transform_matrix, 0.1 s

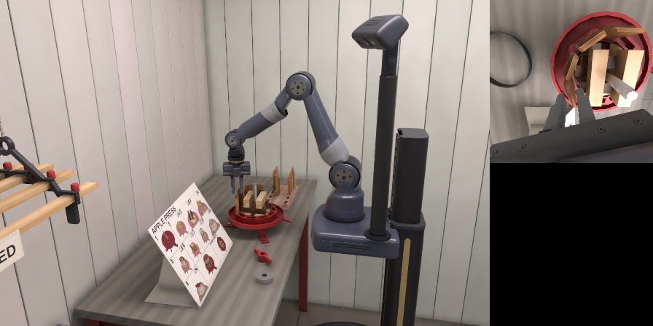R 495 -29 180, 1 0 -100, -95 -31 -1, 20. Base. Camera 20 1513 817, 26 -92 -31, -96 -26 -3
matrix: 0.306 -0.952 0.005 0.495 -0.952 -0.306 0.002 -0.029 0.000 -0.005 -1.000 0.180; gripper: 0.020
base: 0.000 0.000 0.000

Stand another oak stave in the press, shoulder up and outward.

matrix: 0.302 -0.953 0.005 0.493 -0.953 -0.302 0.002 -0.033 -0.001 -0.005 -1.000 0.209
